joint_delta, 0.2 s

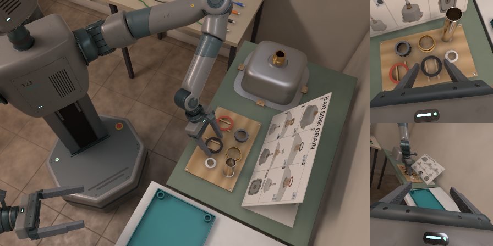R joints 34 41 -19 125 -88 52 -45, 564 -86 243, 33 93 -14, 88 -25 41, 128. L joints -52 119 25 131 -130 59 107, 533 435 21, 42 21 -88, 45 -89 1, 84. Torso joints 604. Base. Camera 967 53 1194, -43 25 -87, 54 84 -2

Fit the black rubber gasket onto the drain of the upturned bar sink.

L499502502499502502505461 B500500500
